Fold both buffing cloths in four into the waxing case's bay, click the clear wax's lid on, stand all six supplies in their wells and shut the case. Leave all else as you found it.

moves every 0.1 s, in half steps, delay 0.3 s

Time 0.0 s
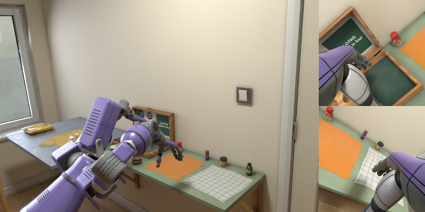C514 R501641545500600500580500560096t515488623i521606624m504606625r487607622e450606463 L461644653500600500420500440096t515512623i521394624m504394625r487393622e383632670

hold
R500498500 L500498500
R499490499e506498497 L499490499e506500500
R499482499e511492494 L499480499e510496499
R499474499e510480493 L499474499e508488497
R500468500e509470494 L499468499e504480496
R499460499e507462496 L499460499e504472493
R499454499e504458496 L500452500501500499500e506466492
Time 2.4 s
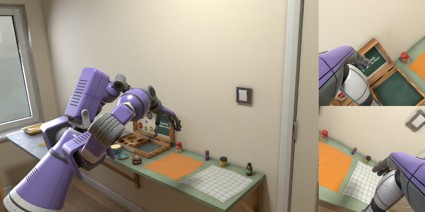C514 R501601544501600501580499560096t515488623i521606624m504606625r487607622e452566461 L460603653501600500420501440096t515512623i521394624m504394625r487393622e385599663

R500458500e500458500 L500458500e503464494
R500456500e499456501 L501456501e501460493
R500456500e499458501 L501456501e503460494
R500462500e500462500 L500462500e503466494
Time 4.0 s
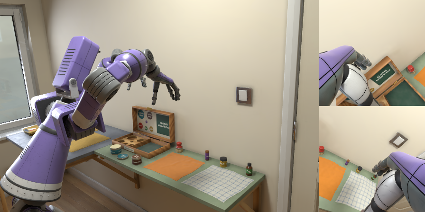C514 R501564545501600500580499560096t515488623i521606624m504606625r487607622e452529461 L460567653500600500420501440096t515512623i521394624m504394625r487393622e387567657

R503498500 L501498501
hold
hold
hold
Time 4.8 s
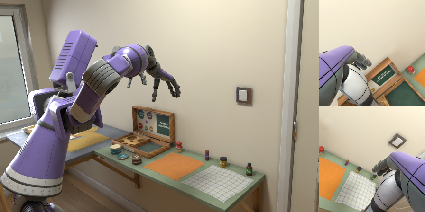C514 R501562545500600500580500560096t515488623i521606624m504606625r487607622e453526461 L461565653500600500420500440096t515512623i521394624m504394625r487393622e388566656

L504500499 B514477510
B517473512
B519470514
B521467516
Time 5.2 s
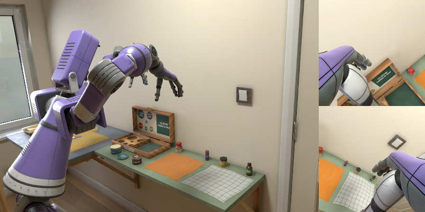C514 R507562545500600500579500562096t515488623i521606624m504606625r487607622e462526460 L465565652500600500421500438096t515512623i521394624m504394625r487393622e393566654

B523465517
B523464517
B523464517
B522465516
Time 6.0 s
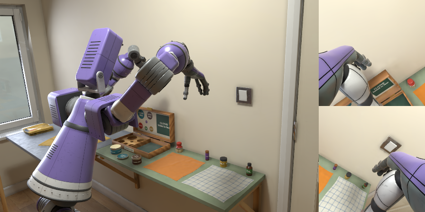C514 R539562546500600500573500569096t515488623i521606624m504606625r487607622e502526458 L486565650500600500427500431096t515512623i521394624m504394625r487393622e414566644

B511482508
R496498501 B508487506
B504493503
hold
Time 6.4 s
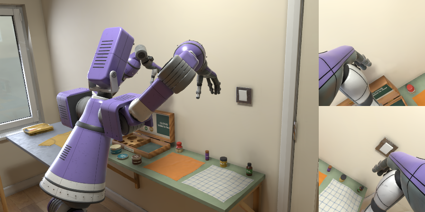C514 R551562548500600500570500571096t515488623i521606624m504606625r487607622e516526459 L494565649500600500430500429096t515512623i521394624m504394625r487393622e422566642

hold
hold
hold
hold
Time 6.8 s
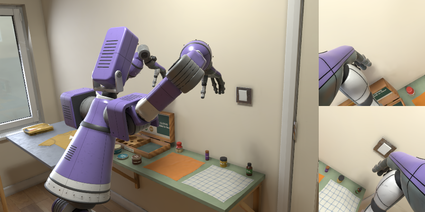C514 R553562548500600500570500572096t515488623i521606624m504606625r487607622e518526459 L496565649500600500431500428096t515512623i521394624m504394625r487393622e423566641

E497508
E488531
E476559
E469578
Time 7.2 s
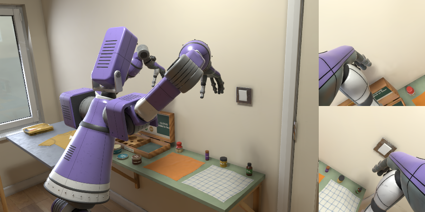C514 R553562548500600500570500572096t515488623i521606624m504606625r487607622e518526459 L496565649500600500431500428096t515512623i521394624m504394625r487393622e423566641

E470575
E479552
hold
hold
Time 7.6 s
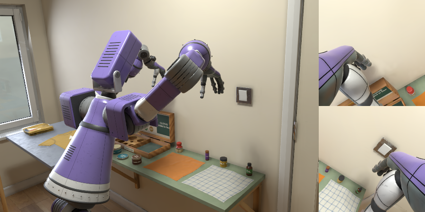C514 R553562548500600500570500572096t515488623i521606624m504606625r487607622e518526459 L496564649500600500431500428096t515512623i521394624m504394625r487393622e423566641

hold
hold
hold
hold
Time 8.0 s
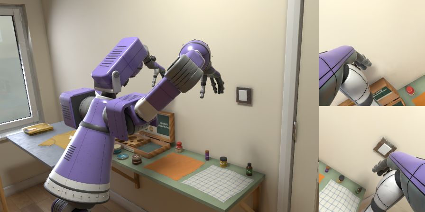C514 R553562548500600500570500572096t515488623i521606624m504606625r487607622e518526459 L496564649500600500431500428096t515512623i521394624m504394625r487393622e423566641

hold
R503504497500502500500
R511512489499504501500
R521524476500510503500
R532538464500514506500
R540554452499518507500
R543570447497522508500e519556471
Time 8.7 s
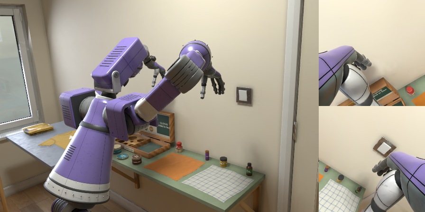C514 R554564547499600499571501570096t515488623i521606624m504606625r487607622e518528457 L496564649500600500431500428096t515512623i521394624m504394625r487393622e423566641

R542586445496524510500e522566471
R536602448494522511500e524576473
R527618456494522511500e526586478
R516634468493520513500e528596486
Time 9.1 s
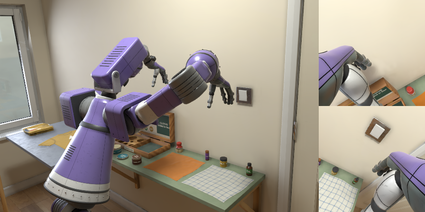C514 R563577537493600499580506559096t515488623i521606624m504606625r487607622e522540451 L496565649500600500431500428096t515512623i521394624m504394625r487393622e423566641

R502644482491516514500e531604498
R484644501490512513500e532608510
R469646522490506510500
R454636542490500507500e532610536
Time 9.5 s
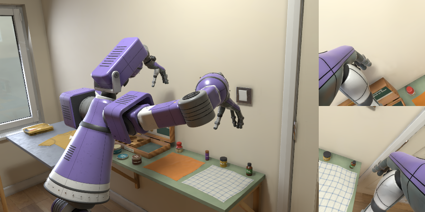C514 R567603528483599497587516546096t515488623i521606624m504606625r487607622e528560448 L496565649500600500431500428096t515512623i521394624m504394625r487393622e423566641

R439624560493496504500e531604551
R427606577496490499500e528598563
R418592583497486497500e523588572
R413574591501482493500e520578581
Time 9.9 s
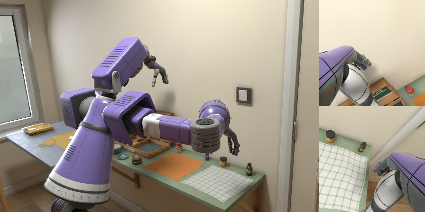C514 R559633534476597491587526541096t515488623i521606624m504606625r487607622e535583455 L496564649500600500431500428096t515512623i521394624m504394625r487393622e423566641

R410556594504480490500e517566586
R408538589507480487500e513556588
R414524581509480486500e510542585
R416516574511480486500e506534581
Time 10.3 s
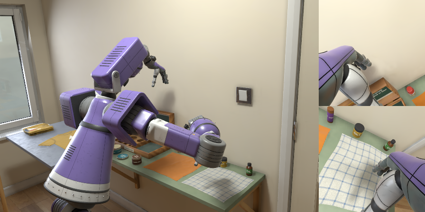C514 R542651552481597488583523551096t515488623i521606624m504606625r487607622e539601472 L496564649500600500431500428096t515512623i521394624m504394625r487393622e423566641

R426506561513482487500e503524569
R433500552511482489500e501516564
R444498543510484490500e499512554
R456496532509488494500e498506541
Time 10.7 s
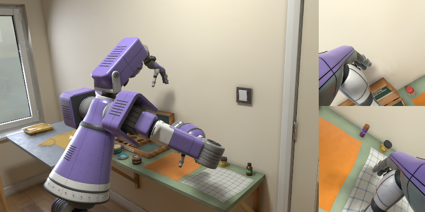C514 R524656569492599492577511563096t515488623i521606624m504606625r487607622e541608490 L496564649500600500431500428096t515512623i521394624m504394625r487393622e423566641

R470498521507492496500e498504527
R483498511
hold
hold
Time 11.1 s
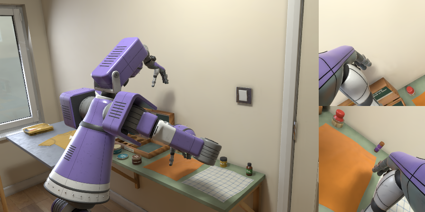C514 R513656578499600499570501571096t515488623i521606624m504606625r487607622e541610499 L496564649500600500431500428096t515512623i521394624m504394625r487393622e423566641

R497500497 L499506499m500501500r500501500
R485502484t500506501i500494501m500494500r500494500 L493532487t500494501i500506501m500506500r500506500e479510507
R472508471t500511501i500489501m500488500r500488500 L485562473t500489501i500511501m500512500r500512500e452518514
R475532471t500512501i500488501m500488500r500488500 L479584464t500488501i500512501m500512500r500512500e436516515
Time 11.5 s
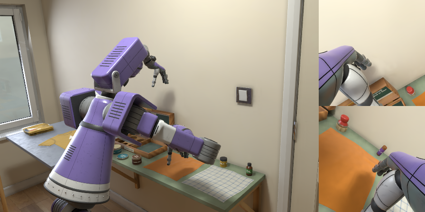C514 R512655578500600500569500572096t515488623i521606624m504606625r487607622e540610500 L496565649500600500431500428096t515512623i521394624m504394625r487393622e423566641

R482556481t500513500i500488500m500488500r500488500 L476596459t500488500i500512500m500512500r500512500e439522512
R493558493t500512500i500489500m500488500r500488500 L476604456t500488500i500511500m500512500r500512500e452538508
R499544499t500512500i500489500m500488500r500488500 L478604457t500488500i500511500m500512500r500512500e465548504
R500524500t500511500i500489500m500488500r500489500 L478600457t500488500i500511500m500512500r500511500
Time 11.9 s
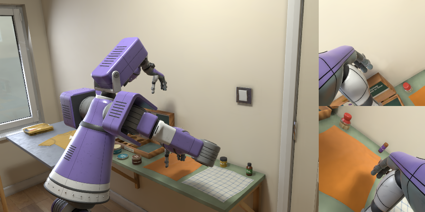C514 R507660574500600500569500572079t515500624i521593626m504594625r488594622e538614496 L492579643500600501431500428079t515500624i521407626m504406625r488406622e412570644

Rt500509500i500496500m500498500r500495500 L475604454t500491500i500504500m500502500r500505500
Rt500499500i500499500m500499500 L476602456t500501500i500501500m500501500
Rt500501500i500498500m500497500r500498500 L476602456t500499500i500502500m500502500r500502500
Rt501511498i500491499m500495499 L476602456t500490498i500508499m500505499e479546493
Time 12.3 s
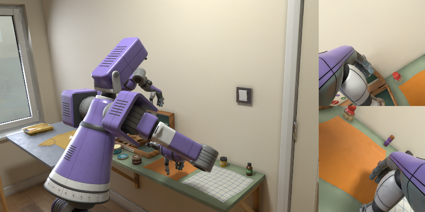C514 R507668573500600500569500572050t515514624i521579626m504579625r488580622e537616496 L488601634500600500431500428049t515485624i521421626m504421625r488421622e404581644

Rt500501500i500498500m500498500 L476604456t500499500i500502500m500502500e479546490
Rt500508499i500495499m500497499 L476602456t500492499i500505499m500503499e483550488
Rt499496500i500503500m500500501 L476602456t500504500i500498500m500500501e486552486
Rt500497500 L475602457t500503500i500498500e486558480
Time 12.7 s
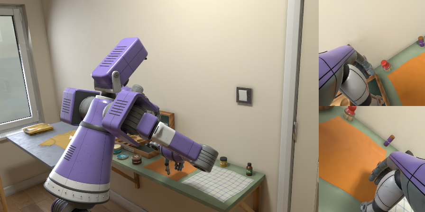C514 R507668573500600500569500572039t516521624i521574625m504576625r488577622e537616496 L482623624500600500431500428039t515479624i521426625m504424625r488423622e400591643

L476602456e483564474
L476602456e486564472
L476602456e488558473
L482590464e490546476
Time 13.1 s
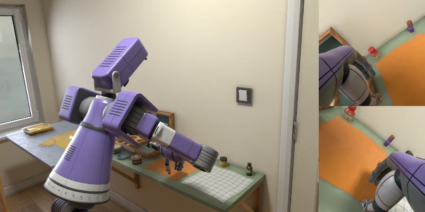C514 R507668573500600500569500572042t515519624i521576625m504576626r488577622e537616496 L477644615500600500431500428042t515482624i521425625m504424626r488423622e396604639

Rm500500499 L489572477e492532480
L493542490
hold
L500500500
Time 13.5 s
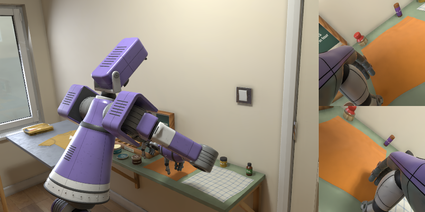C514 R507668573500600500569500572044t515518624i521576625m504576626r488577622e537616496 L473664607500600500431500428044t515483624i521424625m504424626r488423622e394614634

hold
R501504499 L501502499
R506520500500498500500 L506518497500498500500
R510538499500496500500 L510536496
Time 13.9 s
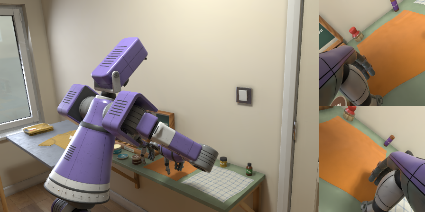C514 R507668573500600500569500572044t515517624i521576625m504576625r488577622e537616496 L473668606500600500431500428044t515483624i521424625m504424626r488423622e394614633

R507542499 L507542496501498499500
R504538499 L504538499
R500522500 L501522499
hold
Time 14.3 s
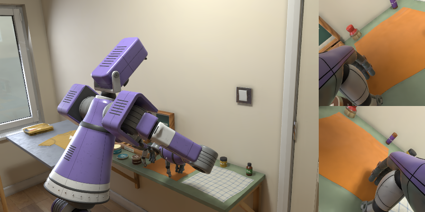C514 R508674573500600500568500573044t515517624i521576625m504576625r488577622e536617494 L474674605500600500431500427044t515483624i521424625m504424626r488423622e395618631

Rm500500501
Lm500499499
L499502501
R500504500m500501501 L499504501
hold
L500504500
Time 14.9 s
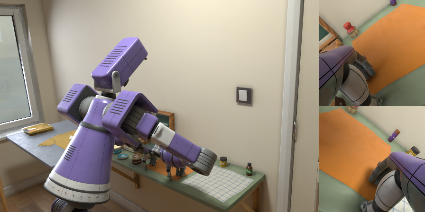C514 R508677573500600500568499573044t515517624i521576625m504576625r488577622e535618493 L474677605501600500432501427044t515483624i521424625m504423625r488423622e395619630

L500506500t500500501m500500501
hold
Rm500502501
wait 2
R501504501t500505500i500496500m500496500r500495500 L500506503499500504500t500495500i500505500m500505500r500505500
R503504503 L504506504
R503504506i500496500m500496500r500495500 L506506506497500503500t500494499m500505500r500505500
R503504506t500503500i500496500m500496500r500495500 L503506503t500495499i500504500m500505500r500505500
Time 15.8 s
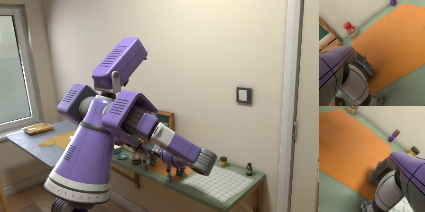C514 R508677573501600501568499573043t515518624i521576625m504576625r488577622e535618493 L474677605500600500432500427044t515482625i521424625m504423625r488423622e395619630

R504504504t500503500i500496500m500496500r500495500 L503506503t500496500i500504500m500504500r500505500
R504504504t500504500i500496500m500496500r500495500 L504506504t500497500m500504500r500505500
R504504504i500496500m500496500r500495500 L504506504t500497500i500504500m500504500r500505500
R504504504t500505500i500496500m500496501r500495500 L504506504t500496500i500503500m500504500r500505500
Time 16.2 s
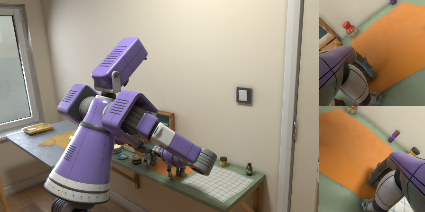C514 R509677574500600500568500573034t515521624i521570625m504570625r488570622e536618494 L475677606499600499432499427031t515476624i521429625m504430625r488430622e396619631

R506504506t500505500i500496500m500496501r500495500 L504506504i500503500m500504500r500505500
R506504506t500505500i500496500m500496500r500495500 L504506504t500496500i500503500m500504500r500505500
R504506507t500505500i500496500m500496500r500495500 L504506504t500496500i500502501m500504501r500505500
R504506507t500506500i500496500m500496500r500494500 L506506506t500495500i500502501m500504501r500505500
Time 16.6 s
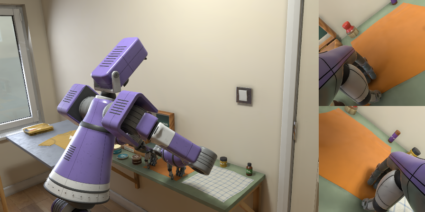C514 R510677575500600500568500573026t515524624i521566625m504565625r488563622e536618494 L476677607499600499432499427022t515472624i521435625m504436625r488437622e396618631

R506506506t501508499i500496500m500496500r500494500 L507506504t500495500i500503501m500504501r500505500
R506506506t501509499i500496500m500496500r500494500 L506506503t500495500i500503501m500505501r500505500
R506506506t501509499i500496500m500496500r500494500 L504506504t500494499i500504500m500505500r500505500
R506506506i500496500m500496500r500494500 L504506504t499494500i500504500m500505500r500506500
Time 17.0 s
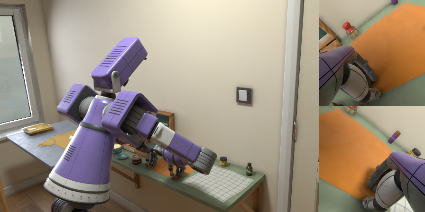C514 R511676576500600500568500573021t514524625i521561625m504560625r488557622e536618495 L477677608499600499432498427013t516469625i521440625m504441625r488443622e397618631

Rt500507499i500496500m500496500r500495500 Lt499495500i501504500m500505500r500506500
Rt500507499i500496500m500496500 Lt499495500i501504500m500505500
Rt501508499i500496500m500496500 Lt500493499i500504500m500505500
R503504500i500495500m500496500 L500506500t500492499i500504500m500505500
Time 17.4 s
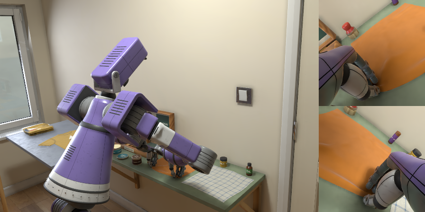C514 R511677577499600500568500573010t515530625i521555625m504555625r488549622e536618496 L478677609499600499432498427002t515463625i521445625m504447625r488450622e397618631

R501500499t500506500i500495499m500496500 L500502500t500493499i500505499m500501499
R500494500t500506500i500495499m500496500 L500496500t500495498i500501499m500502499
R501482501t500507500 L501484501t500490497i499503499m500504499
R503472506t500506498 L504472504t501487495i499505498m501506498
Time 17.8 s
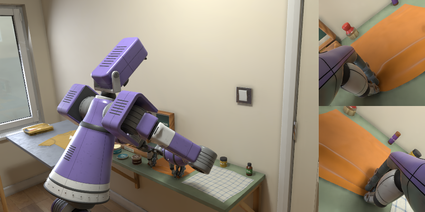C514 R512676577500600500568500573001t515535625i521551626m504550625r488547622e536618496 L479676609499600499432498427000t515462626i521449626m504451626r488453622e398618631

R504466507t501511496i499493497m500497498 L508464506t501485495i499507498e510482510
R507464510t501516494i499490496m501495497 L510462507e513482510
R510466510m501495498 L511468509e510486510
R508474509 L508476509m500506497e507490507
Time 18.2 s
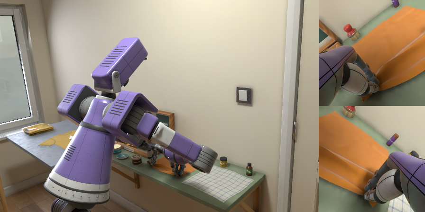C514 R512672578500600500568500573000t515537625i521550626m504548626r488547622e537616496 L479672609499600499432498427000t516459625i521450625m504451627r488453622e398616632

R506486506 L507486504e506494503
Le503498500
hold
hold
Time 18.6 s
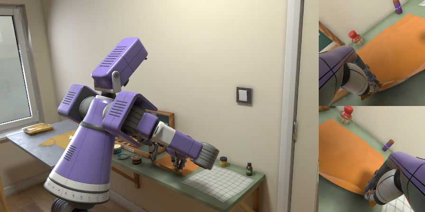C514 R514666580500600500568500573000t515537625i521549625m504547626r488547622e538614498 L481666611499600499432498427000t516459625i521450626m504450627r488453622e400614634

hold
R501468504e510484510 L501468504501500499500
R506436509e517472517 L506434509
R511412511499502499500e518464521 L510412513
R511404511499502499500e518462524 L511404511501502499500
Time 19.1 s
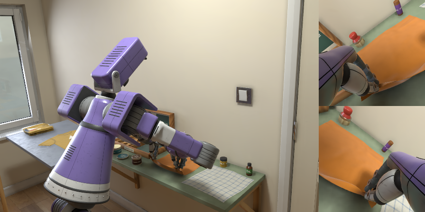C514 R514665580500600500568500573000t515537625i521549625m504547626r488547622e539613498 L481665611499600499432498427000t515459625i521450626m503451627r488453622e400613634

R510400513e518458527 L511400511
R508400511e517456528 L510400513
R511398511e515454530 L511398514
R511402511e514452531 L511400511
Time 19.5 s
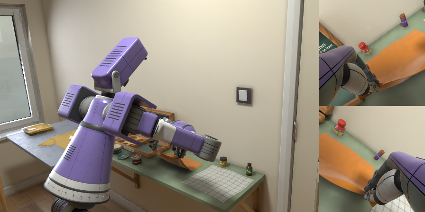C514 R516646583501600500569499573000t515537625i521549625m504547626r488547622e543605503 L483646614500600500431500428000t515459625i521450626m503451627r488453622e403605638

R513400516e512450533 L514400514
R517408520e512440527 L518410519e525438512
R534460534e508454514 L532460533e514452509
R546518547e501490507 L546516547e507488501
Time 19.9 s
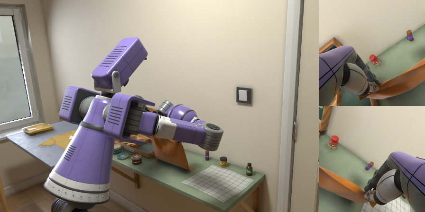C514 R518625585501600500569499573000t515537625i521549625m504547626r488547622e546594510 L486625616500600500431500428000t515459625i521450626m503451627r488453622e409594642

R552558553e496518504 L553556554e504518496
R549574550e491536506 L549574550501500499500e506536492
R546584547e487548507 L543584547e507548487
R542586543 L541586544
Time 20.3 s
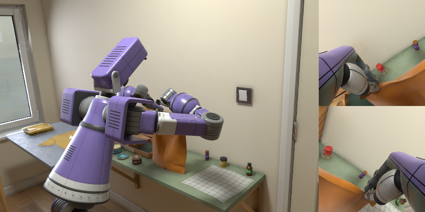C514 R525619593500600500569500572000t515537625i521549625m504547626r488547622e547590512 L493619624500600500431500428000t515459625i521450626m503451627r488453622e412590642

R541586541 L542586543
R542584540 L541584541
R535572533 L534572534
R525556526 L524556527
